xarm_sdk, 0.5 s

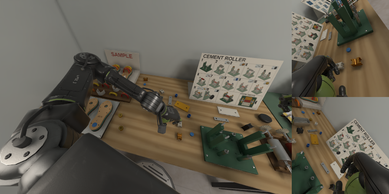R 459 -300 252, -1 -1 -100, 76 65 -1, 10, tips 17 29 106, 17 65 108, 7 44 74, -10 40 66, -21 39 60. L 352 40 49, -1 0 -100, -62 78 1, 17, tips 17 -25 107, 17 -69 108, 7 -44 74, -10 -40 66, -21 -39 60. Base. Head 29 49. Camera 91 36 535, 58 32 -75, 48 -88 0
right.set_servo_cartesian([458.9, -300.1, 251.9, -179.4, 0.3, 130.6])
right.set_gripper_position(91)
right.move_thumb(17.3, 29.0, 106.1)
right.move_index(17.5, 65.1, 107.6)
right.move_middle(6.6, 43.5, 73.8)
right.move_ring(-10.0, 40.4, 65.7)
right.move_little(-21.3, 39.0, 59.8)
left.set_servo_cartesian([351.7, 39.6, 48.6, 179.5, -0.3, -141.7])
left.set_gripper_position(149)
left.move_thumb(17.0, -24.8, 106.6)
left.move_index(17.4, -69.4, 107.6)
left.move_middle(6.6, -43.7, 74.1)
left.move_ring(-9.8, -40.3, 66.0)
left.move_little(-21.3, -39.2, 59.7)
base.move(0.0, 0.0, 0.0)
head.move(28.6, 48.7)

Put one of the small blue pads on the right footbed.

right.set_servo_cartesian([458.9, -300.8, 252.0, -179.5, 0.2, 130.6])
right.set_gripper_position(94)
right.move_thumb(17.3, 29.3, 105.7)
right.move_index(17.5, 65.0, 107.4)
right.move_middle(6.5, 43.6, 74.0)
right.move_ring(-10.0, 40.4, 65.9)
right.move_little(-21.1, 39.0, 59.7)
left.set_servo_cartesian([386.5, -73.6, 39.1, 179.8, 0.1, -135.9])
left.move_thumb(16.9, -24.8, 106.6)
left.move_index(17.4, -69.5, 107.5)
left.move_middle(6.6, -43.9, 73.9)
left.move_ring(-9.8, -40.4, 65.7)
left.move_little(-21.0, -39.3, 59.5)
base.move(0.0, -0.1, 0.0)
